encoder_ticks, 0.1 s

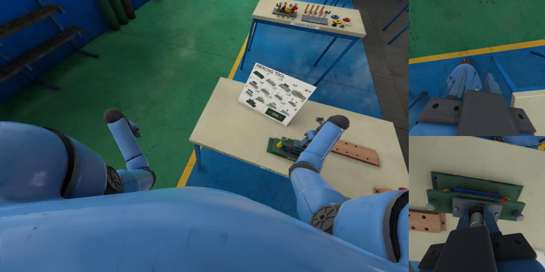R joints 35 33 67 0 -99 138, 526 -528 137, -1 0 -100, -12 99 0, 31. L joints 40 10 102 0 -112 19, 393 479 144, 0 0 -100, 85 -52 0, 44. Torso joints 828. Base. Camera 93 11 875, 47 8 -88, 16 -99 0
2445,2418,2805,2044,919,3623,31,2503,2164,3209,2049,771,2261,44,828,0,0,2048

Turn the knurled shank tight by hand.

2445,2417,2807,2044,922,3629,21,2503,2164,3209,2049,771,2262,44,828,0,0,2048
